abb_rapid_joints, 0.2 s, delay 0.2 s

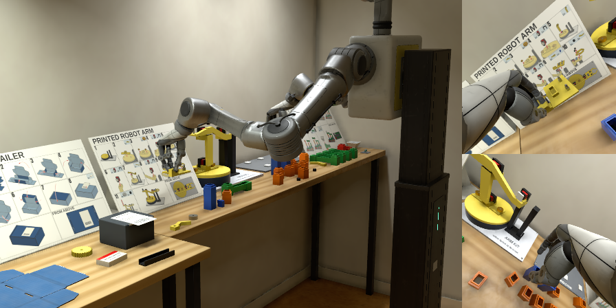R joints 49 43 -69 133 23 -97 87, 528 -87 191, 0 0 -100, 100 4 0, 26, tips 14 21 134, 17 80 135, 7 47 80, -11 44 71. L joints 2 59 -1 110 48 -65 20, 561 534 158, 1 0 -100, -100 0 -1, 7, tips 17 -39 134, 25 -62 135, 6 -62 135, -11 -46 61. Torso joints 815. Base. Camera -759 2057 604, 57 -80 -20, -82 -58 0
T_ROB_R: MoveAbsJ [48.8,43.1,-69.4,133.4,23.0,-96.6,87.4], vmax, fine, tool0;
T_ROB_R: g_MoveTo 26.0;
T_ROB_R: Set_thumb [13.8,21.2,134.0];
T_ROB_R: Set_index [16.5,80.2,135.5];
T_ROB_R: Set_middle [6.8,46.5,79.7];
T_ROB_R: Set_ring [-10.8,43.6,70.9];
T_ROB_L: MoveAbsJ [1.8,58.6,-1.5,109.9,48.0,-64.9,19.8], vmax, fine, tool0;
T_ROB_L: g_MoveTo 7.0;
T_ROB_L: Set_thumb [16.6,-38.7,133.7];
T_ROB_L: Set_index [24.9,-62.3,135.4];
T_ROB_L: Set_middle [6.0,-61.6,134.8];
T_ROB_L: Set_ring [-10.6,-45.7,60.5];
Set_torso [814.6];
Set_base [0.0,0.0,0.0];

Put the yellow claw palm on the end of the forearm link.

T_ROB_R: g_MoveTo 25.9;
T_ROB_R: Set_thumb [13.5,20.4,134.0];
T_ROB_R: Set_index [16.5,80.1,135.4];
T_ROB_R: Set_middle [6.8,47.0,79.5];
T_ROB_R: Set_ring [-10.8,44.1,70.7];
T_ROB_L: MoveAbsJ [12.8,57.8,-7.5,120.4,44.6,-78.9,33.2], vmax, fine, tool0;
T_ROB_L: g_MoveTo 0.0;
T_ROB_L: Set_thumb [18.6,-67.7,120.8];
T_ROB_L: Set_index [22.4,-46.7,129.1];
T_ROB_L: Set_middle [5.7,-47.6,127.1];
T_ROB_L: Set_ring [-10.6,-46.7,60.4];
